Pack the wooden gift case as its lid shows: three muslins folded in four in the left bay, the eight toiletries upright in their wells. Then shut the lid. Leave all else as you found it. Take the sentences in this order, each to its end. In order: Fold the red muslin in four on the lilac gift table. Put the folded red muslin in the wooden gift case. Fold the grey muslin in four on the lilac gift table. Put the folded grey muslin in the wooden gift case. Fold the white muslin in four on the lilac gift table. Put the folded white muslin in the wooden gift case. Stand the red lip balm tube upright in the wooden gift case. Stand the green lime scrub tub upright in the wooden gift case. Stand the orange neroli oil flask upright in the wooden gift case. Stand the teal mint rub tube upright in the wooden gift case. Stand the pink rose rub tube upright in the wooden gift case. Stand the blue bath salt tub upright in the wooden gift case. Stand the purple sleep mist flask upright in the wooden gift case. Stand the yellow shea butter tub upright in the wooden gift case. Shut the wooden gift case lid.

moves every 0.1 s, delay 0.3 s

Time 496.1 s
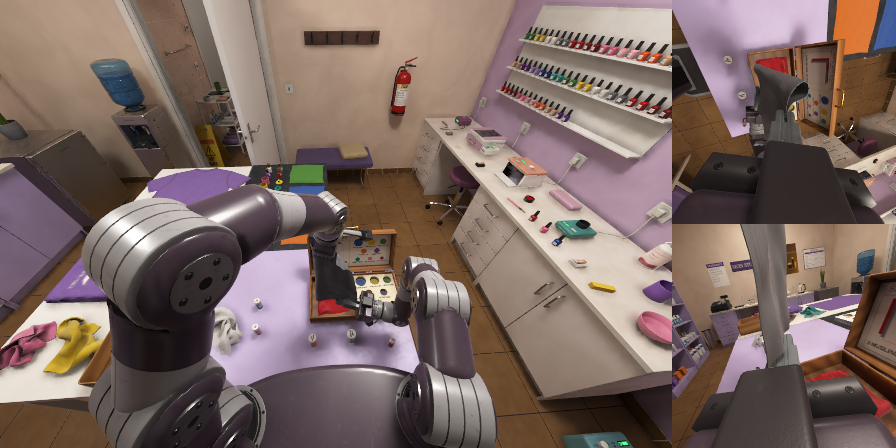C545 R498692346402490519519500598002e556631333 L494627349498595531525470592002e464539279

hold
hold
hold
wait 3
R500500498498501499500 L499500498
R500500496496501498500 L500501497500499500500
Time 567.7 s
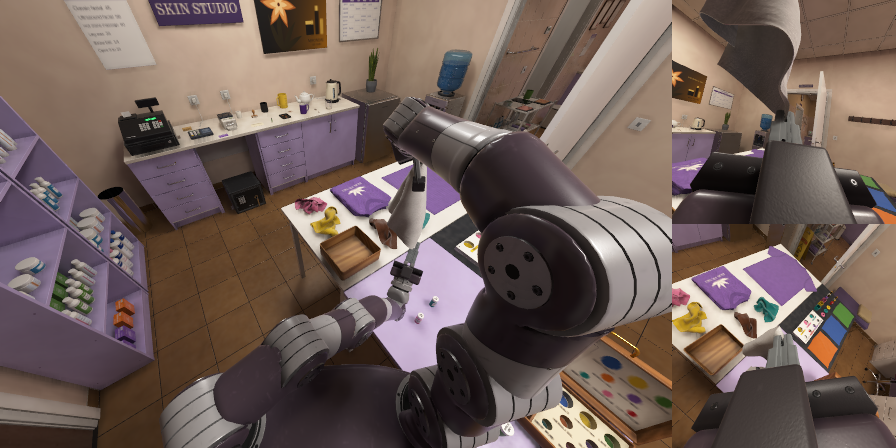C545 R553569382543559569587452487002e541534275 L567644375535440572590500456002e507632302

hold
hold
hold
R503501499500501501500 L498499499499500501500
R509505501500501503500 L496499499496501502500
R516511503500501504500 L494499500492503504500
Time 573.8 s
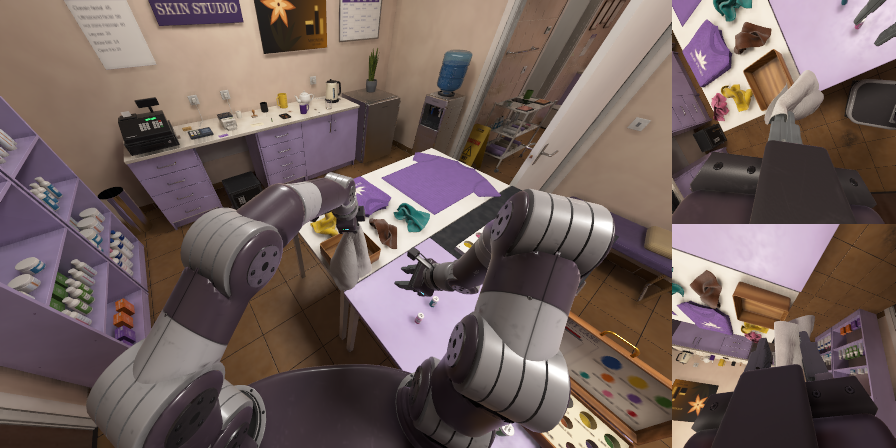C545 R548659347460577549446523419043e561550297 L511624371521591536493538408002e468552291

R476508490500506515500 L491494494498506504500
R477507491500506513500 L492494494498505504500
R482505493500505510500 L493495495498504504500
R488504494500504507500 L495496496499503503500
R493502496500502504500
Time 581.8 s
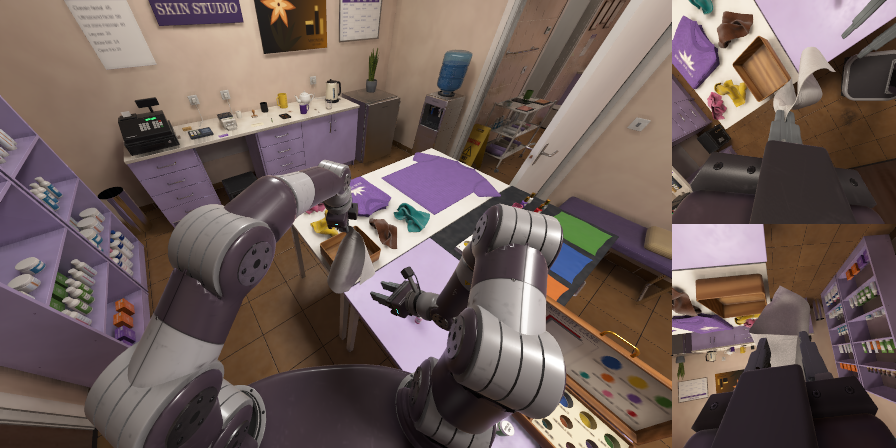C545 R532665341444560557428500430043e564562305 L505621368514595529485531406002e467550291

R502498501500500501500 L498499498500491498500
R502498501 L497498498500491497500
R502498501501500500500 L497498498500492497500
R502498501 L498499498500492498500
R502497501 L498499498499491498500
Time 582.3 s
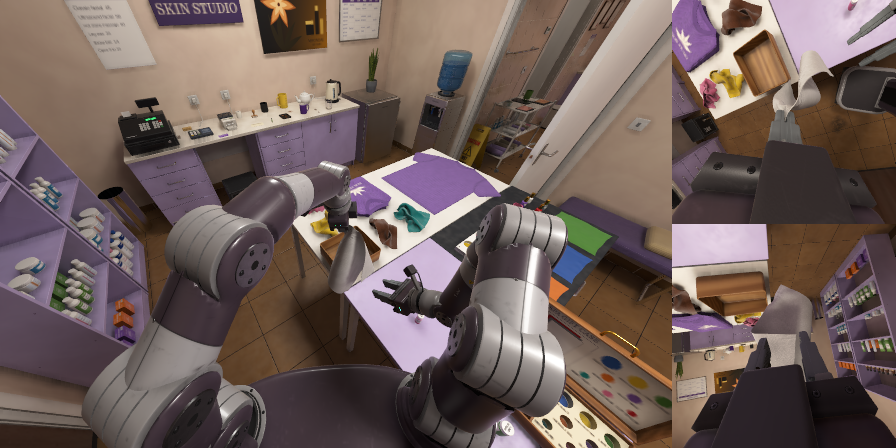C545 R534664342443559557429499430043e565561305 L504620368513594530502530405002e466550290

R502497501 L498499498499491498500
R502498501501499501500 L497499499500491498500
R502498501 L497499498500491497500
R502497501 L498499498500492497500
R502497500 L498499498500492498500
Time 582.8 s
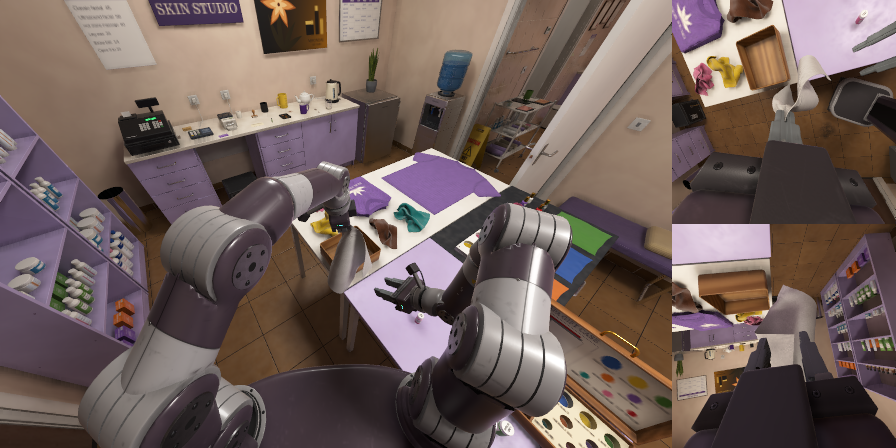C545 R535663343442558557429500429043e567561305 L503620367512594531517529406002e466550289

R502498500 L497499498500491498500
R502498501 L497499498500491498500
R502498501 L498499499500492498500
R502498501501500500500 L498498499499492498500
R502497501 L497498498499491497500
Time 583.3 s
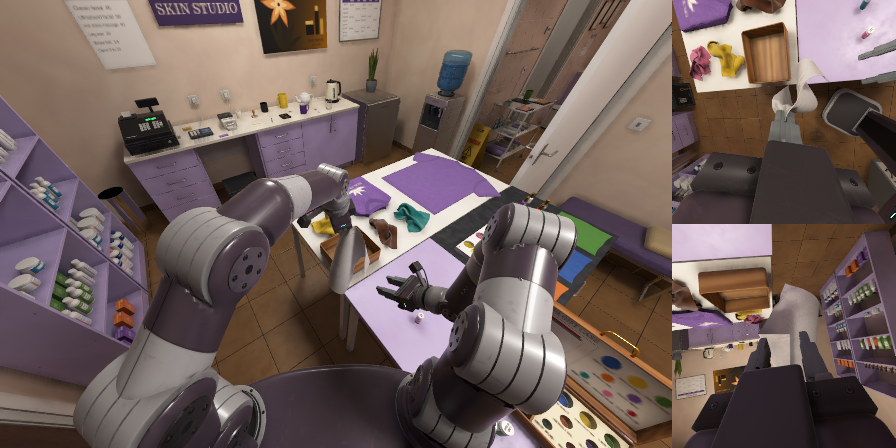C545 R537662345442558557430500429043e567561304 L502621367511594533534528410002e466549288

R502497501 L497499498500491497500
R502498500500499500500 L497499498500492498500
R502498500e501501496 L497499498500492498500e500499500
R502497501501500501500e501501496 L498499498500491498500
R502497501e500501497 L498499498500491498500
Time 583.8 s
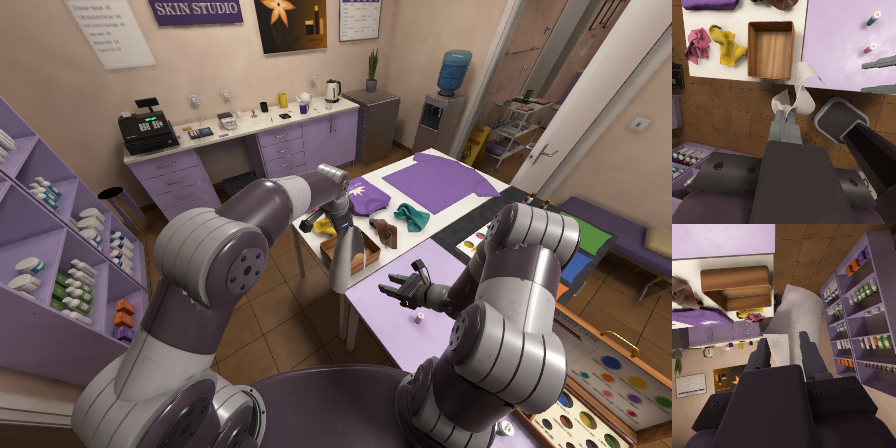C545 R539662346441557557430500428043e568561304 L501620367510594534550525417002e466549288

R502498501e500500497 L497498498500491497500e500497500
R502498501501499500500e500500497 L497498498500491497500
R502497501e500500497 L497499498500492498500e500498499
R502497501e499500495 L498500498500492498500e500499500
R502498501e498500495 L498499499500492498500e500498500
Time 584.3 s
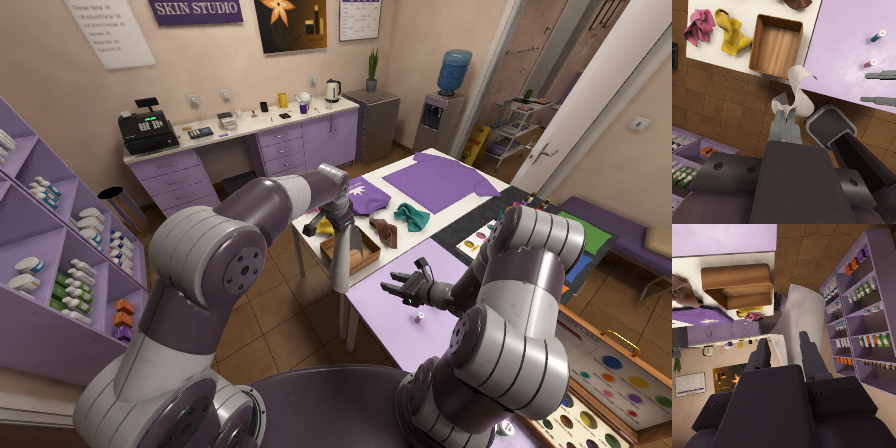C545 R540661347440556558430500428043e569561302 L501620367508593535563522426002e465548287

R501498500e499501497 L498499499499494498500
R500498499e499501497 L498499498500497499500e500499501
hold
L499499498500499500500
hold
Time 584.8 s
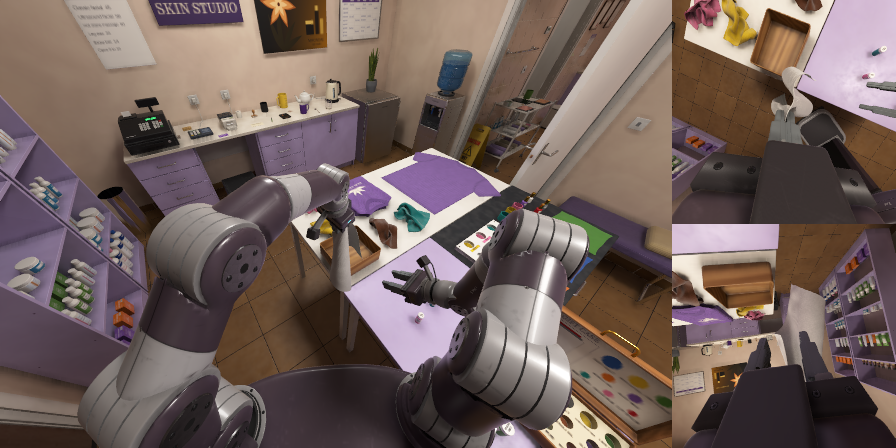C545 R541660348440556558431500428043e568561300 L500620367507593536572520434002e466547287

hold
hold
hold
R499499499
hold
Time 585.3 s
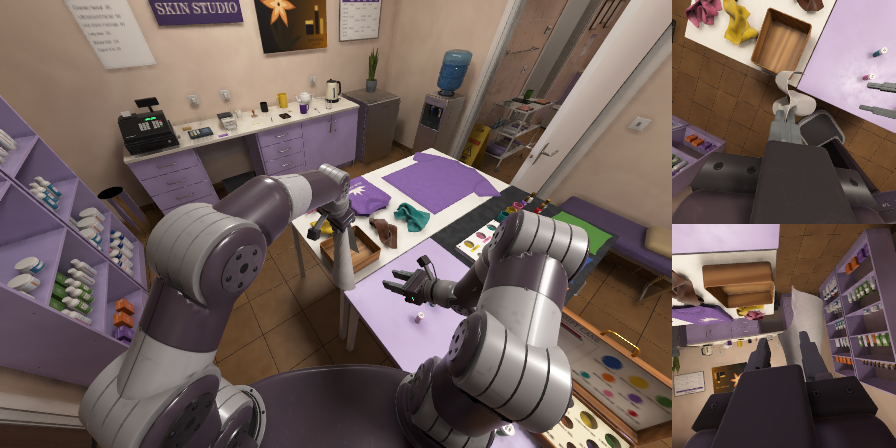C545 R541660348440556558431500428043e568561300 L500620367507593535573520434002e466547287

hold
hold
hold
hold
hold
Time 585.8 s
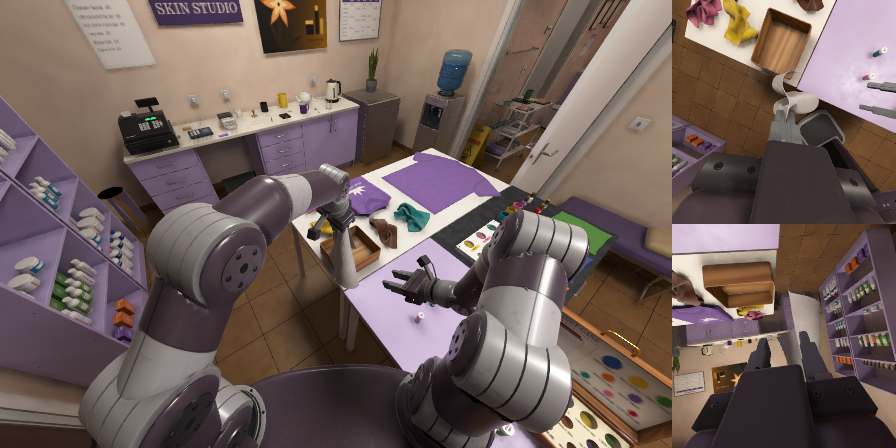C545 R541660348440556558431500428043e568561300 L500620367507593535573520434002e466547287

hold
hold
hold
hold
hold
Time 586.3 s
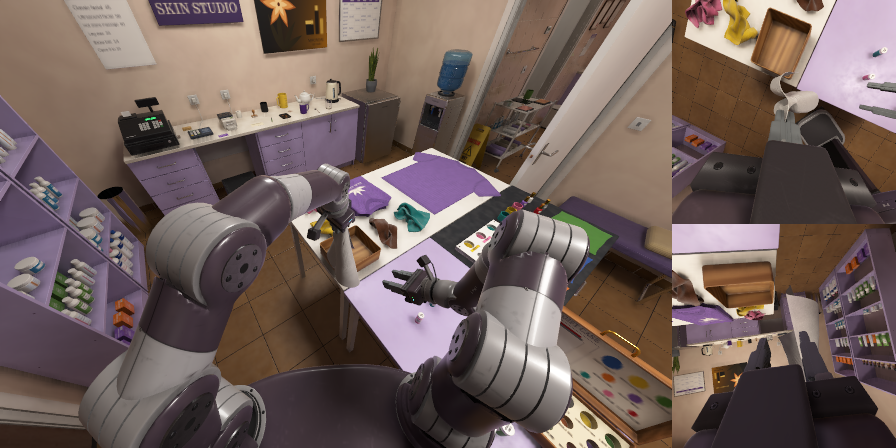C545 R541660348440556558431500428043e568561300 L500620367507593535573520434002e466547287

hold
hold
hold
hold
hold
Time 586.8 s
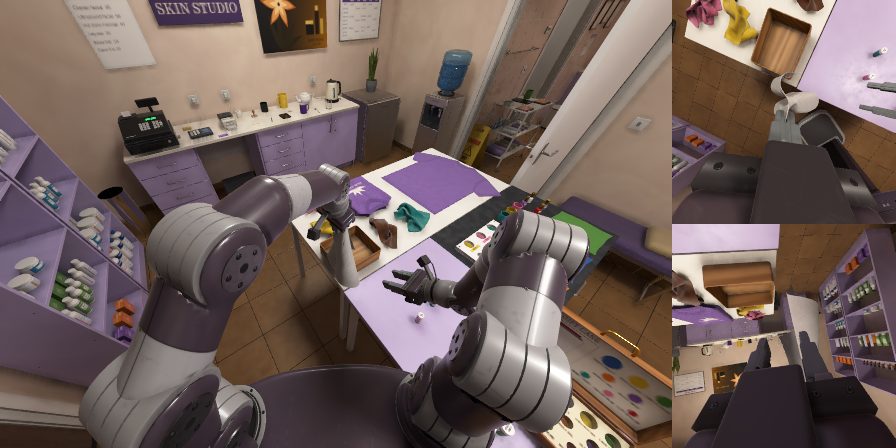C545 R541660348440556558431500428043e568561300 L500620367507593535573520434002e466547287

hold
hold
hold
hold
hold
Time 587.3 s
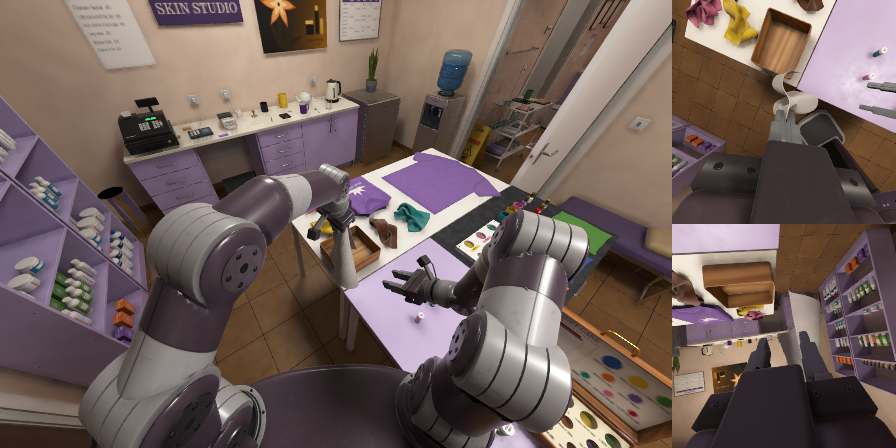C545 R541660348440556558431500428043e568561300 L500620367507593535573520434002e466547287

hold
hold
hold
hold
hold
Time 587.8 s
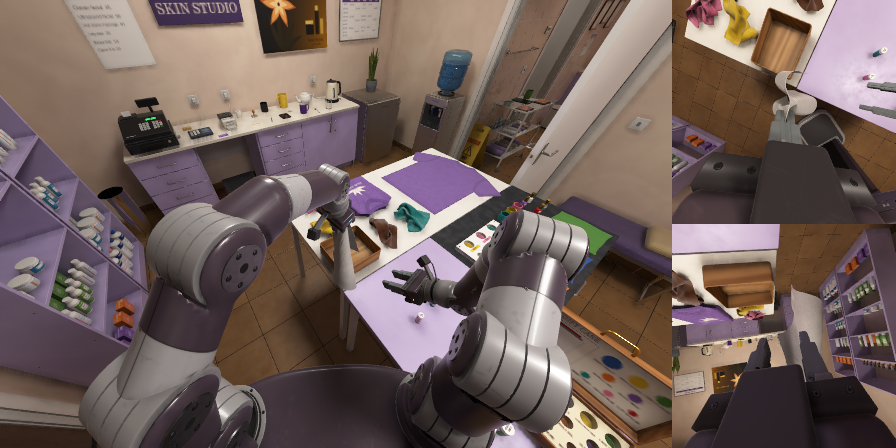C545 R541660348440556558431500428043e568561300 L500620367507593535573520434002e466547287

hold
hold
hold
hold
hold
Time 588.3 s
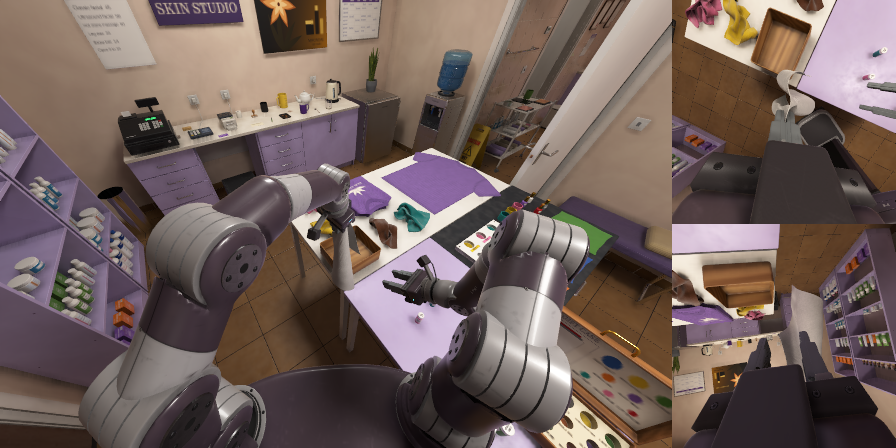C545 R541660348440556558431500428043e568561300 L500620367507593535573520434002e466547287

hold
hold
hold
hold
hold
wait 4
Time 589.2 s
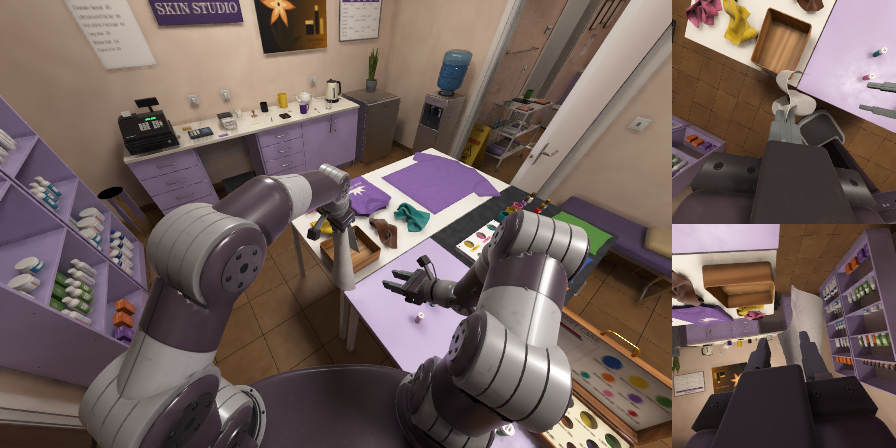C545 R541660348440556558431500428043e568561300 L500620367507593535573520434002e466547287

hold
hold
hold
hold
hold
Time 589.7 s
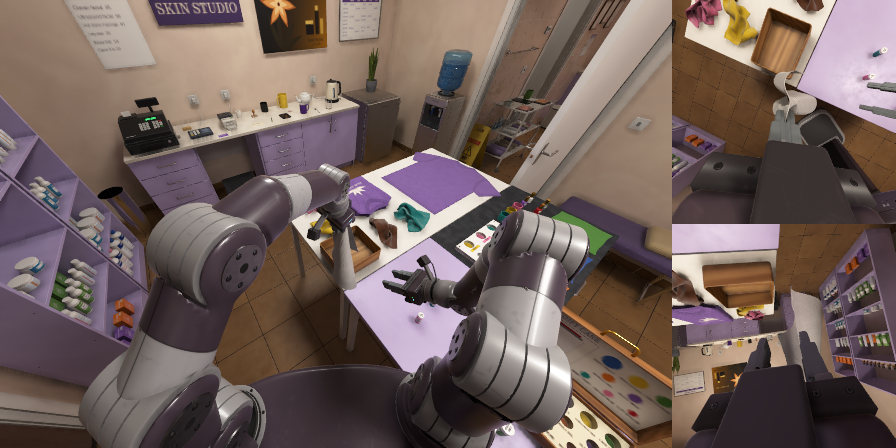C545 R541660348440556558431500428043e568561300 L500620367507593535573520434002e466547287

hold
hold
hold
hold
hold
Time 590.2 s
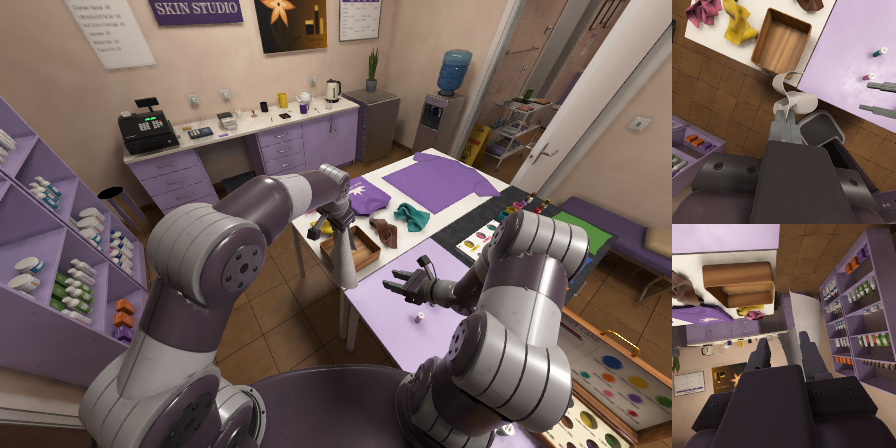C545 R541660348440556558431500428043e568561300 L500620367507593535573520434002e466547287

hold
hold
R497499502
R494499506501500501500
R491500511502500502500
R488500515502501502500
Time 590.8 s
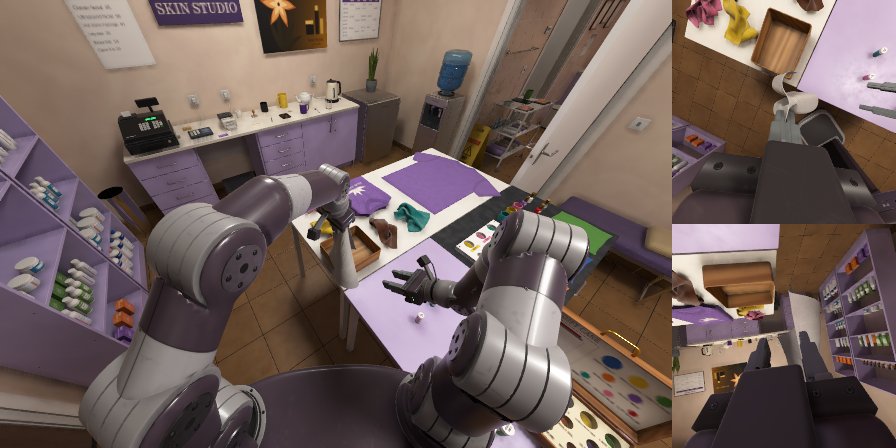C545 R541660349440556558431500428043e567561300 L500620367507593535573520434002e466547287

R486499519503501502500
R485499519503501502500
R485499519503501503500
R485499519503501503500
R485499519503501502500
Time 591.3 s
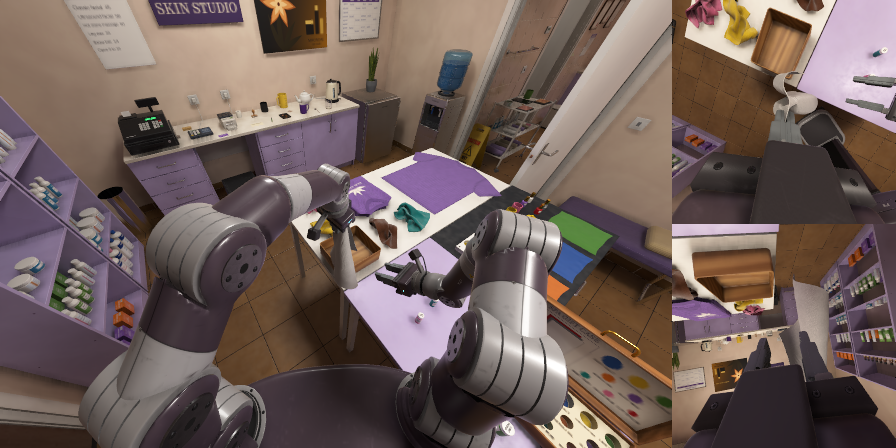C545 R535660357439551560430500428043e563565304 L500620367507593535573520434002e466547287

R486499520503501502500 L499499499
R486499520503501502500
R485499519503501502500
R486500518502501502500
R487499517502501502500
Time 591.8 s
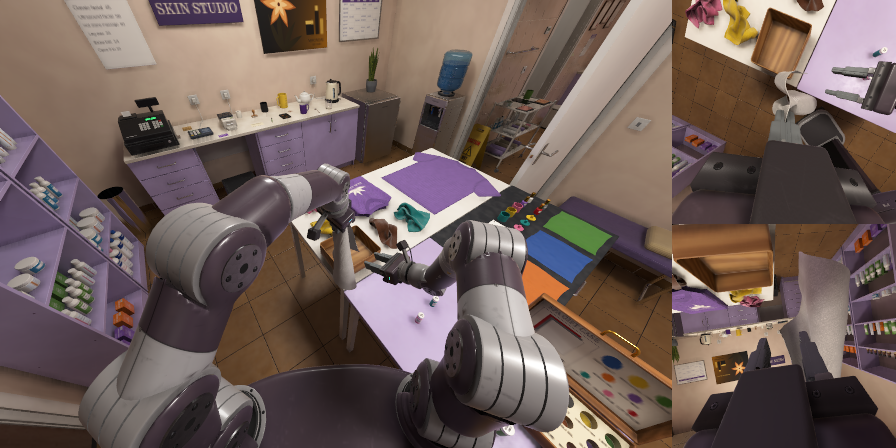C545 R527660369437545563429500429043e557571306 L500620367507593535573520434002e466547287

R490499513502501502500
R494499508502500502500
R497498503
hold
hold
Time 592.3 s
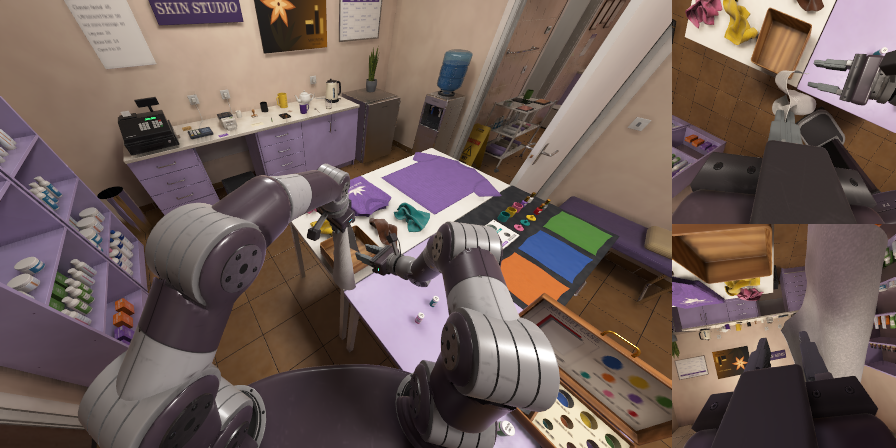C545 R521661377436541565429500430043e553576309 L500620366507593535573520434002e466547287

hold
hold
hold
hold
hold
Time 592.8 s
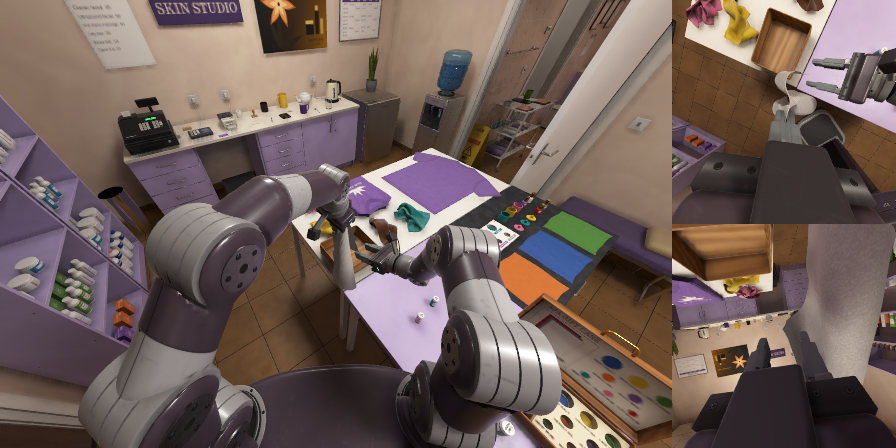C545 R521660378436540565429500430043e553576309 L500620367507593535573520434002e466547287

R498500500e498505496 Le500499500
R495502502e496510492 Le500498501
R492503505e495509498
R490505507e495509504 Le500500501
R489507508
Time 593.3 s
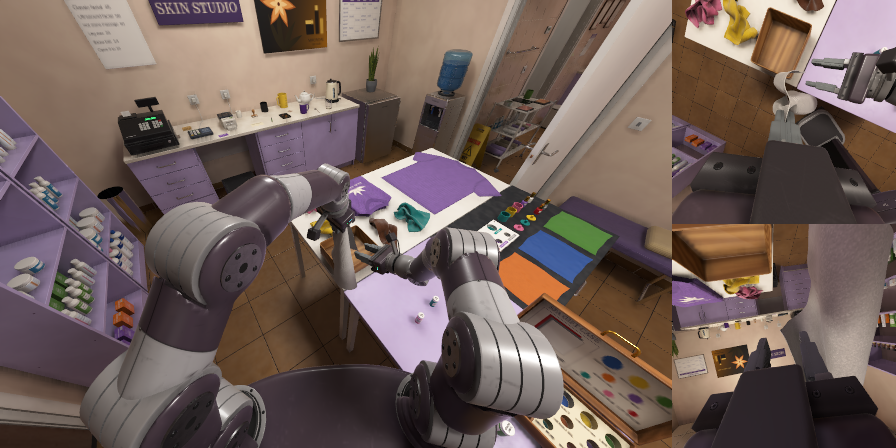C545 R519661379436540565429500430043e552578307 L500619367507593535573520434002e466546287

R489507507
R492504505
R495502503
R498501500
R499500499
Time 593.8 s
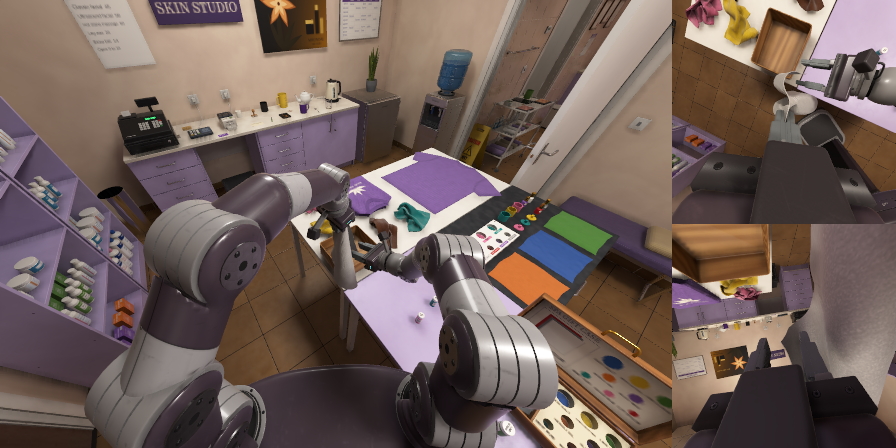C545 R515664382436540565429500430043e549582310 L500619366507593535573520434002e466546287

hold
hold
hold
hold
R500499499
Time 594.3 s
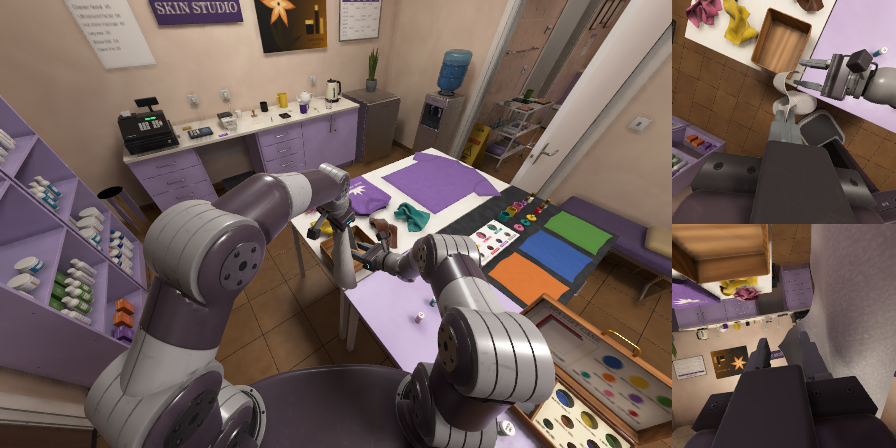C545 R514665383436540565429500430043e549582310 L500619367507593535573520434002e466546287

hold
hold
hold
hold
R498499500
R497499501500500500460
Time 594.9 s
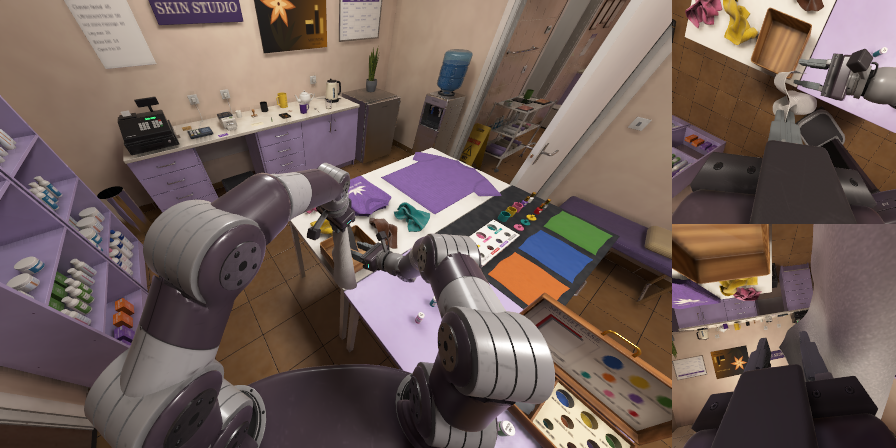C545 R514665383436540565429500430043e549582310 L500619367507593535573520434002e466546287

R498499501500500500460
R499499500500500500462
hold
hold
hold
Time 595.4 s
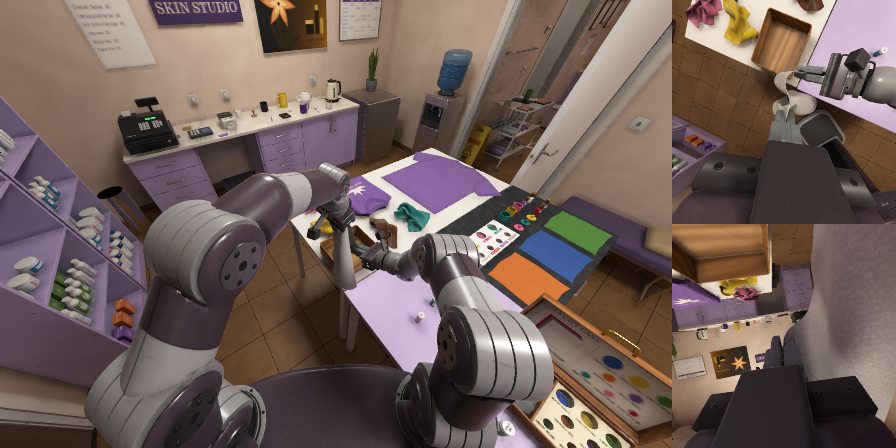C545 R514665384436540565429500430006e549583311 L500619367507593535573520434002e466546287

hold
hold
hold
R502496499501499498500 L500499498
R506493499501498496500
R510488499500496493500 L502499496500501501500
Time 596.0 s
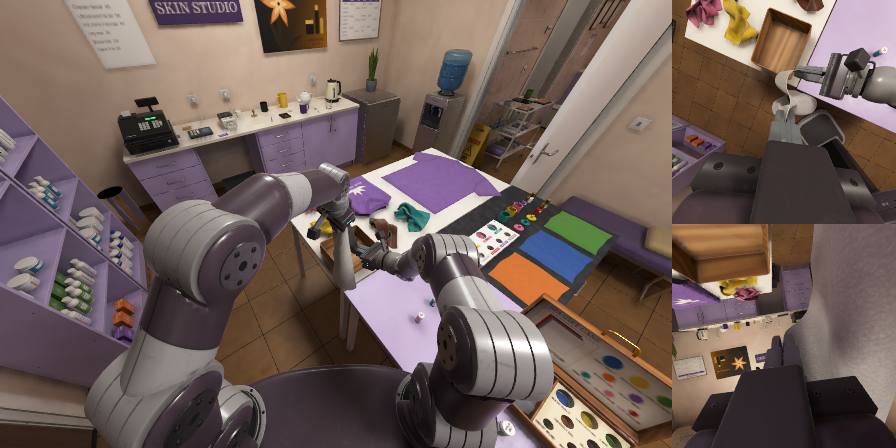C545 R514665384436540565429500430006e549583311 L500619367507593535573520434002e466546287

R514485499500494490500 L503500495499501502500
R516483499501493489500 L504500494499501502500
R516484499501493489500 L505500494499501501500
R517484498500494488500 L505501494499501501500
R518484498500494487500 L505501494499501502500
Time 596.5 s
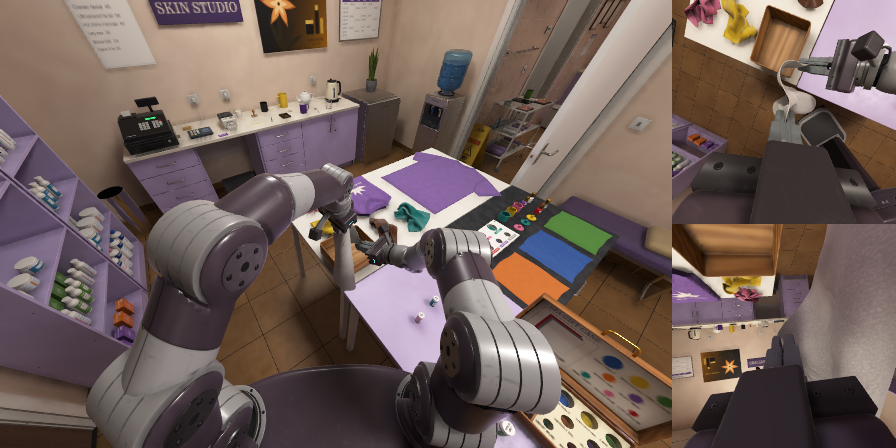C545 R521658384437550560437512423006e551575308 L502620365505594534571521433002e467546287

R517485498501493488500 L505501493499501502500
R517487498501493488500 L505501493499501502500
R517487498501493488500 L505502493499501502500
R517488498501493488500 L506502493499502501500
R517489497500493488500 L506502493499502501500
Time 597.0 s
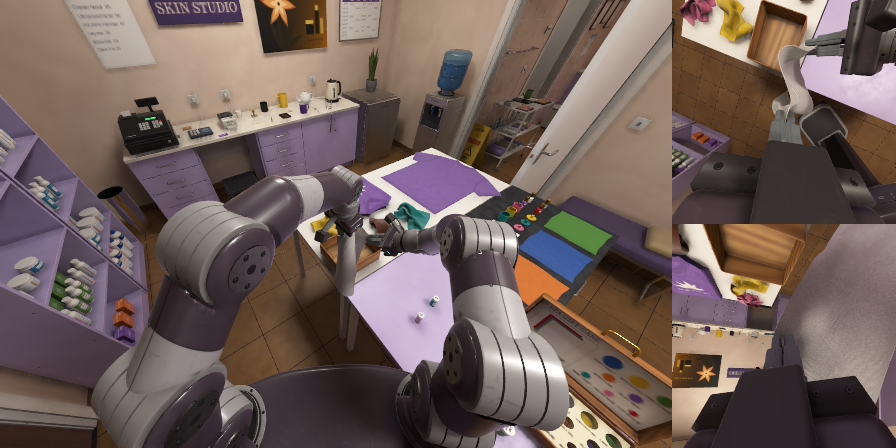C545 R530651383442561554449525417006e554566305 L505620362502595532569522431002e469546287

R517490497500493488500 L506503492499501502500
R517491496500492489500 L506503492499501502500
R517491496499491490500 L507504491498501501500
R517491496498491490500 L507505491498502501500
R517492495498491489500 L508506491498502502500
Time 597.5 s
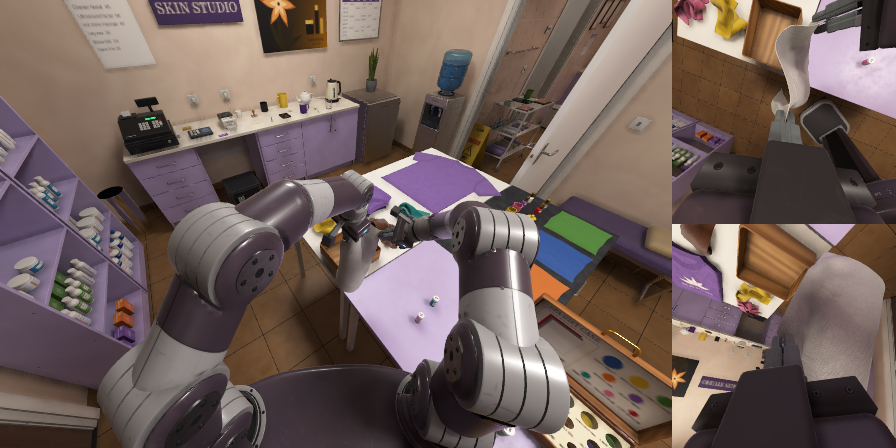C545 R541645382451574546471535411006e555560303 L509623358500595530566523429002e471547287

R517492495499491489500 L508507491498501502500
R518492495499491490500 L508507490498501501500
R517493494499491490500 L508508489498502501500
R517494493499491490500 L508509489498502501500
R517494493498491489500 L508510489498502501500
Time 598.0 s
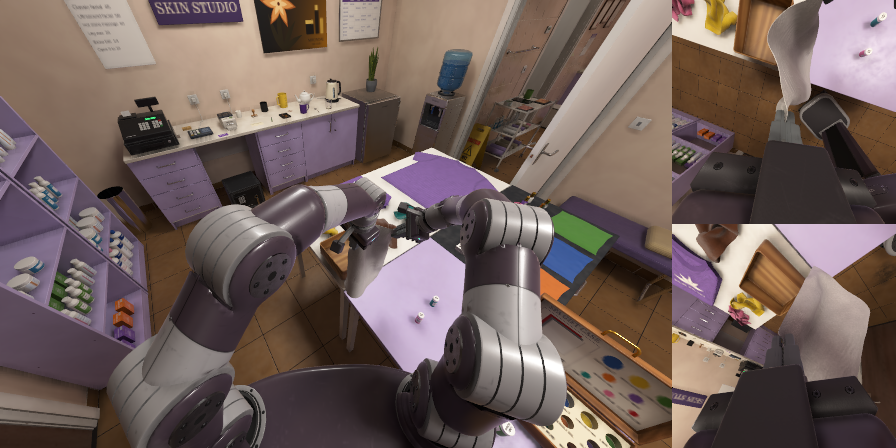C545 R551641380459584536493537407006e557557303 L514627354498597526563522426002e474549287

R517495493498492489500 L508511489498501502500
R517496493499491490500 L509511489498501502500
R516498492499491490500 L509511488498502501500
R515500491498492492500 L509512487498502501500
R515502491498491493500 L509512487498501501500
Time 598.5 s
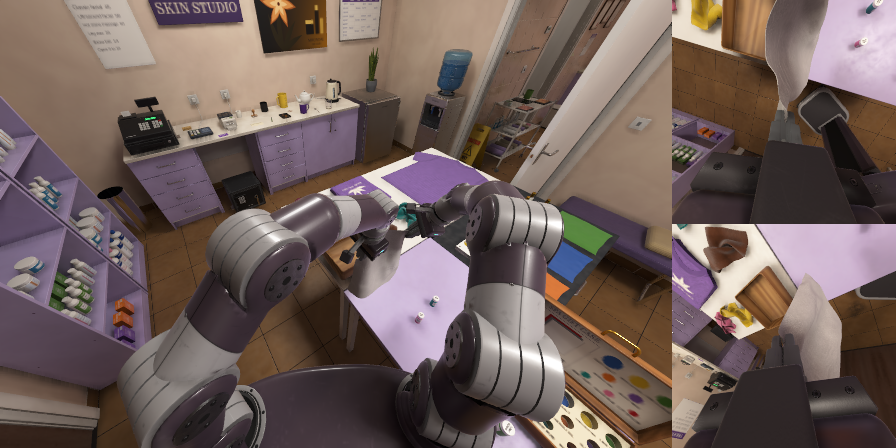C545 R561639377470591528516534407006e558555303 L519633348495597522560521423002e479551288

R515506490498491494500 L509514487498501501500
R515509490498492495500 L509516487498501501500
R515511490498492495500 L510517486498501501500
R515514489498491494500 L510518486498501501500
R515517488498491494500 L510520485498501501500
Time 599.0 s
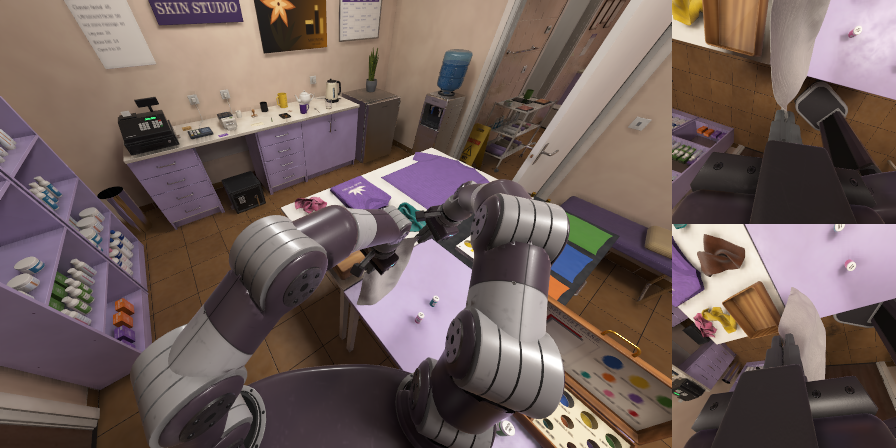C545 R570643372477595521535528410006e560556303 L525641342493598519558519421002e483554288

R515518488498492494500 L510520485498502501500
R514518488498492495500 L510520485
R513518488498493495500 L509519486498501500500
R509515491498495496500 L507515489498501500500
R505509494499496497500 L504509492
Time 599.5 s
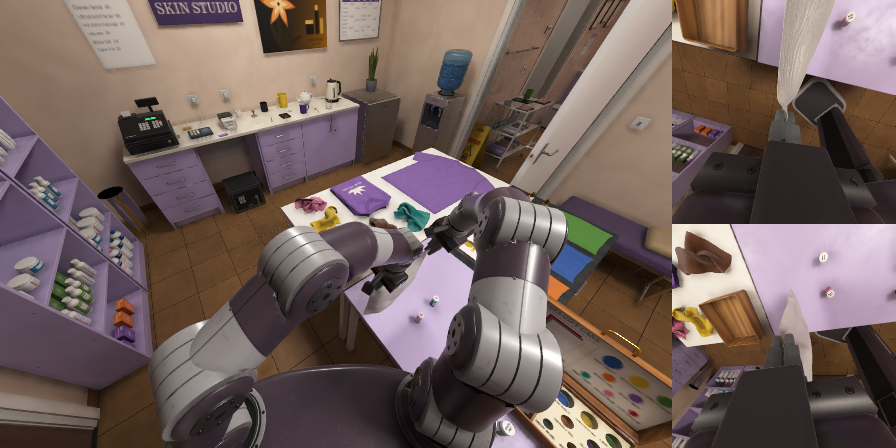C545 R578652367483598515550521416006e564559305 L531652335491598516556518419002e490559288

R502503496 L501504495
hold
hold
hold
hold
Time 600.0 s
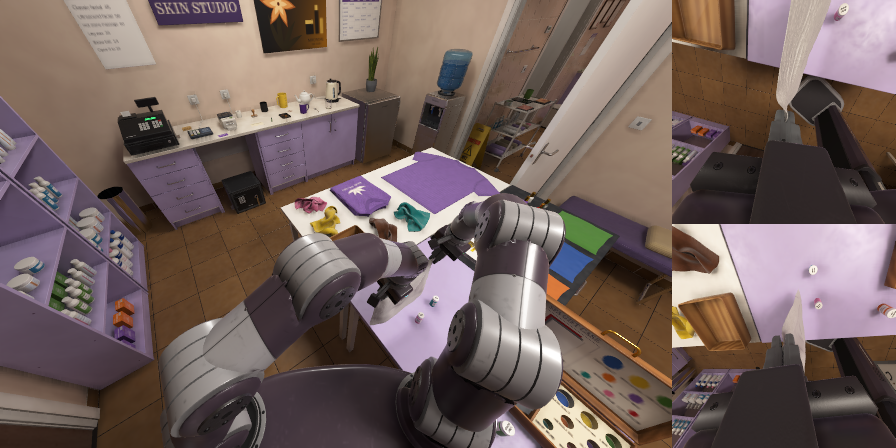C545 R581657364487598512556517419006e565561306 L533657332491599514555517419002e493562289

hold
hold
hold
hold
hold
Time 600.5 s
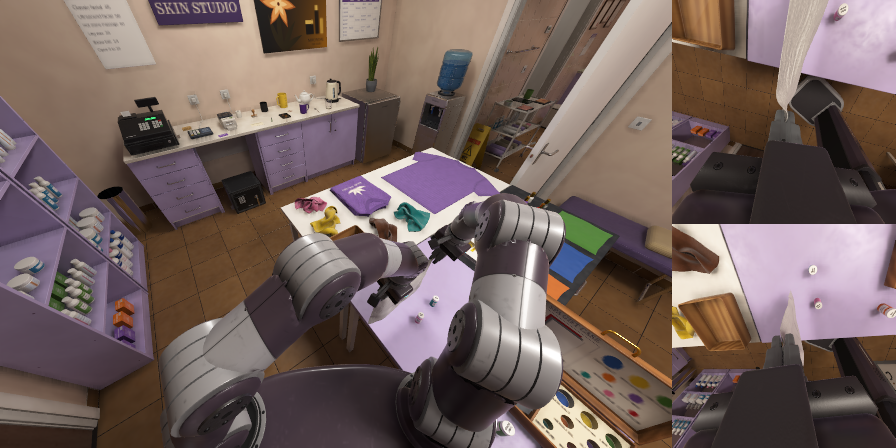C545 R581657364487598512556517419006e565561306 L533657332491599514555517419002e492562289

R498499499 L499499499500500501500
hold
hold
hold
hold
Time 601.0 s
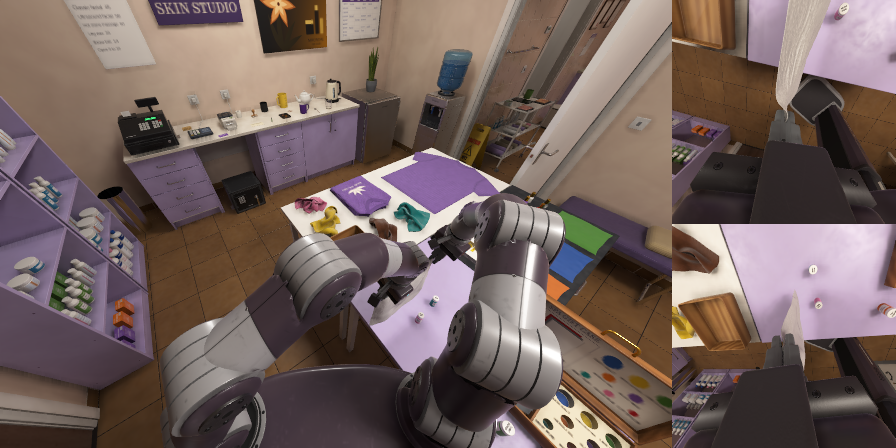C545 R581657365487598512555517419006e565561306 L533657332490598514555517419002e493562289

hold
hold
hold
R499502499 L499503499
R499507499 L499508499
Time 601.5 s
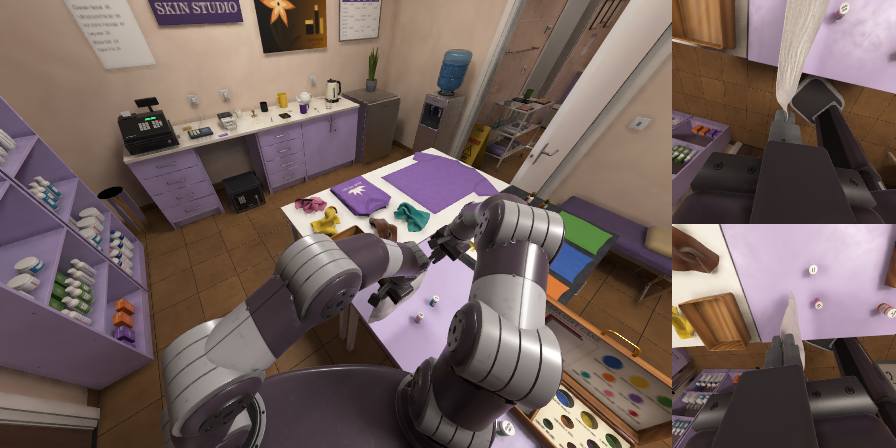C545 R581657365487598512555517419006e565561306 L533657332490598514555517419002e493562289

R500514500501500500500 L498514500501500500500
R500519501502500500500 L498519501
R499521502 L497522501501500500500
R498521503502500501500 L497522501502500501500
R497519503502500501500 L496519502
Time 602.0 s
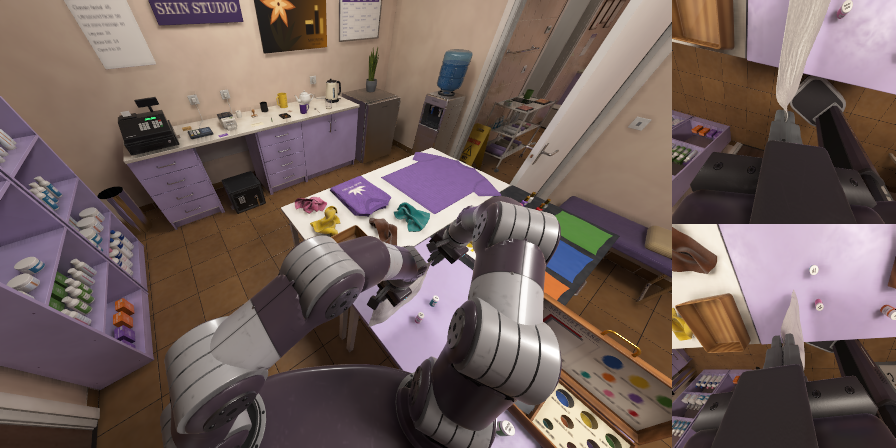C545 R581664365486598513555519419006e566564308 L533664333490598515555518419002e495565290

R496518504502500501500 L495518503502501501500
R493516507502500501500 L493517507502501501500
R491515511503500501500 L491516511502500501500
R489514514503500501500 L489514515503500501500
R488514515503500501500 L488514515503500501500
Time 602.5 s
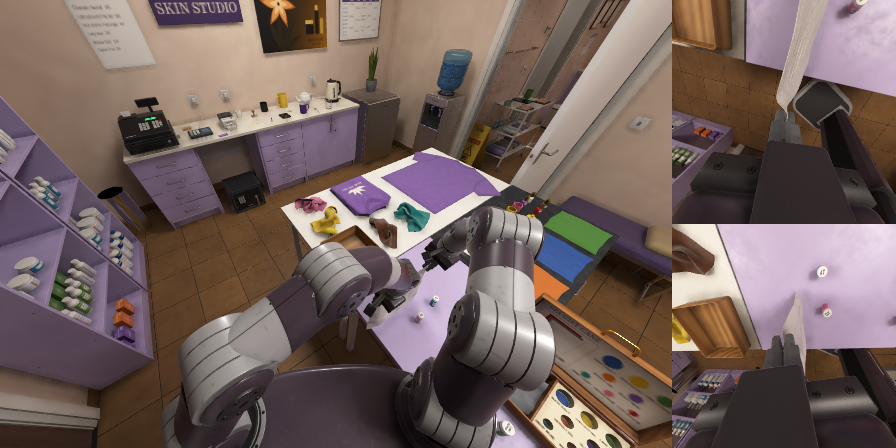C545 R580674368484598516555522419006e567571313 L531674335488598518554522419002e497571293

R488514515503500502500 L488514515503500501500
R488514514503500502500 L488514514503500502500
R489513513503500501500 L490513513503500502500
R489513513503500501500 L489514513503500501500
R489514514503500502500 L489514514503500501500
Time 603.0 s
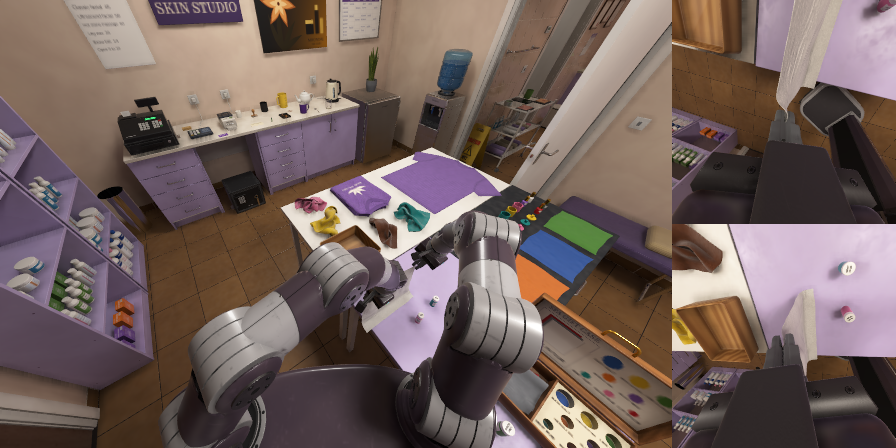C545 R573684377481596521554528421006e567579319 L525684344485596523554527420002e498578298

R489514514503500502500 L489513514503500502500
R489513514503500501500 L489513514503500502500
R489512514503500501500 L489513514503500501500
R489512514503500502500 L488514514502500501500
R489513514503500502500 L489514514503501501500
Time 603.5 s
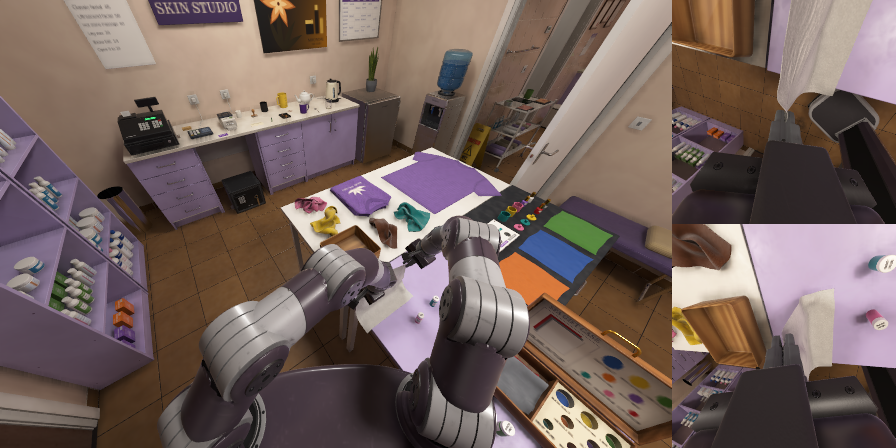C545 R568692386479595525553533422006e565588324 L519692353482595527553533422002e497585303

R489514514503500501500 L489513514503501502500
R489514514503500501500 L489513514503500502500
R489513515503500501500 L489513515
R488511515503500501500 L488512515503500501500
R487509515502500502500 L488509515503500501500
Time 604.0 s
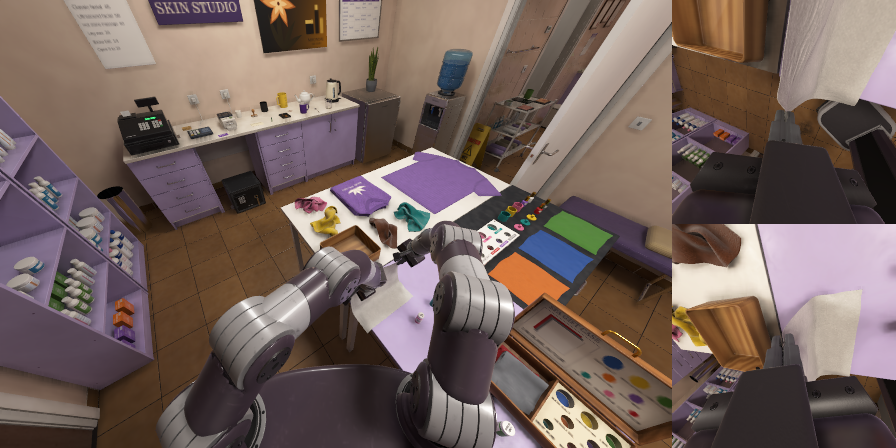C545 R562700394476593529552537423006e563597329 L513700361479593531552537423002e496593308

R487506516503500502500 L488507516503500501500
R488504517503500501500 L487505516503500502500
R488503516503500501500 L488503516
R490501512 L490501512502500501500
R493500507501500501500 L493500507
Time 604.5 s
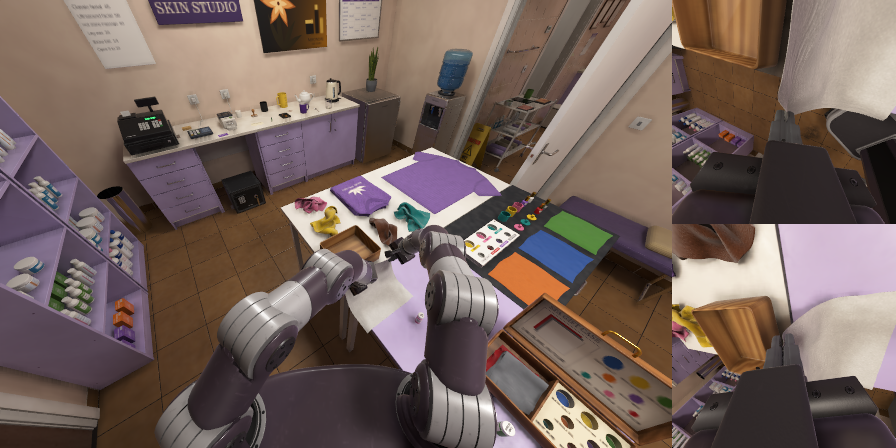C545 R556704403474591532551541425006e560607333 L508705369477591534551542425002e493600313

R497499502
L499499500
R500498498501500500500
hold
hold
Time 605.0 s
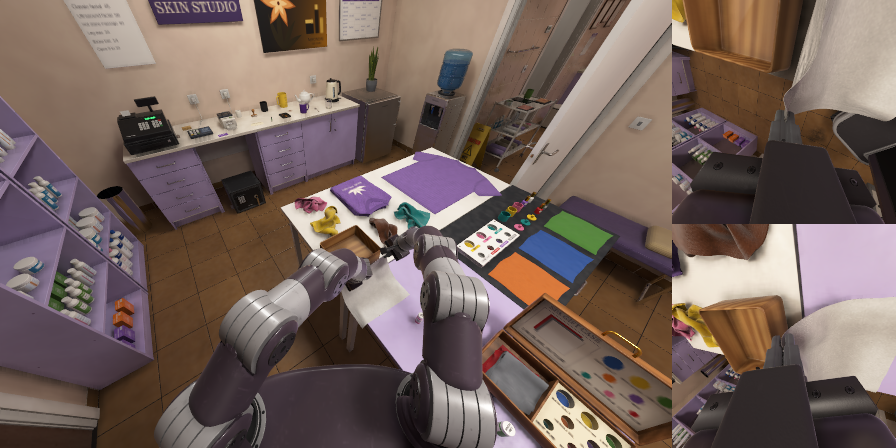C545 R553705407472590534551543426006e559610334 L505706374476590536551543425002e492602314

hold
hold
R499501498 L500501498
R500504497 L500504497
R502509495 L501508495501500501500
R503513493 L503512493
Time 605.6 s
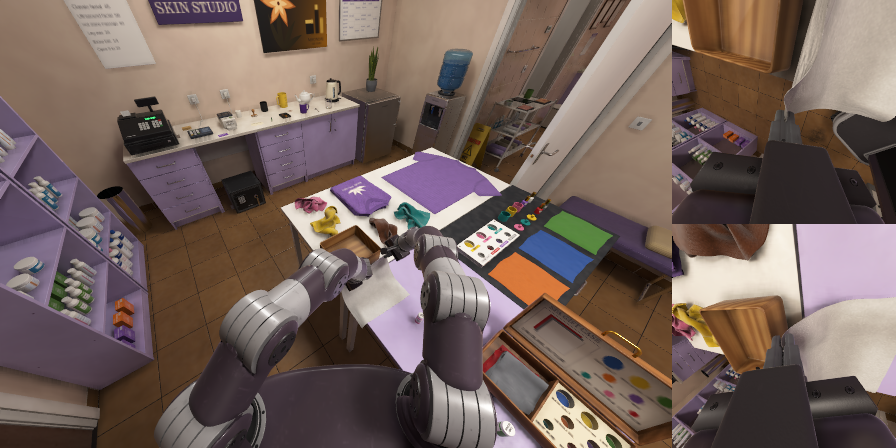C545 R554706406472590534551544426006e559610334 L505706373476590536551543425002e492602314

R504514492 L504513492
R505513491 L504513492
R505512489 L505512491
R505511488 L505512489
R506510487 L506511488
